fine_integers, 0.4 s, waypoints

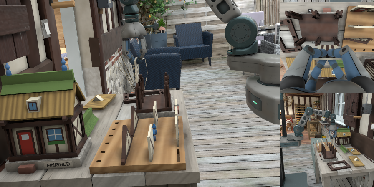R 565 -263 244, 0 1 -100, 73 69 0, 10, tips 0 -14 156, 14 0 156, 0 15 156, -15 0 156. Base. Camera 459 1105 460, 7 -96 -25, -99 -5 -10
56464,-26328,24386,-12393,-28821,-79,963,0,-1398,15576,1403,0,15612,0,1465,15585,-1470,0,15570,0,0,0

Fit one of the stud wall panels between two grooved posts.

56495,-26354,19213,-12398,-28832,-84,0,0,-291,14973,-497,-200,14512,0,-363,14516,330,-200,14570,0,0,-1
